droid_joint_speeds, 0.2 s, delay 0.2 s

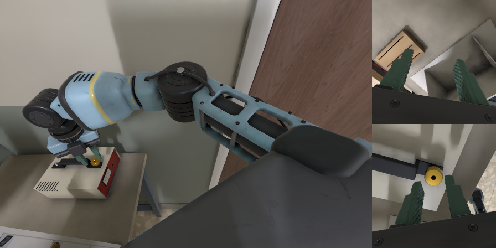R joints 107 -8 -102 58 99 -82 65, 510 85 140, 0 -1 -100, -1 -100 1, 30. L joints 128 90 -84 122 107 -114 42, 295 448 322, 0 0 -100, 12 -99 0, 56. Torso joints 489. Base. Camera 121 -42 565, 61 -36 -70, -51 -86 0

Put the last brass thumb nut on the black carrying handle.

[-0.02, 0.01, 0.07, -0.03, -0.04, -0.06, -0.02, 0.73, -0.78, 0.12, 0.76, -0.07, -0.04, -0.02, -0.07, 0.49, 0.001, 0.000, 0.000, 0.00]
